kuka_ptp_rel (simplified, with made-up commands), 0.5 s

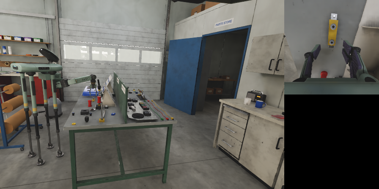R joints 109 102 -78 94 -77 101 -68, 476 -455 100, 0 1 -100, 81 -58 -1, 66. Torso joints 595. Base. Camera -826 -2176 629, 80 55 -23, 57 -82 6

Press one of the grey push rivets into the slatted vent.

PTP_REL {A1 0.51, A2 -0.91, A3 -0.36, A4 0.70, A5 -0.56, A6 -0.83, A7 -0.03}
GRIP(35.3)
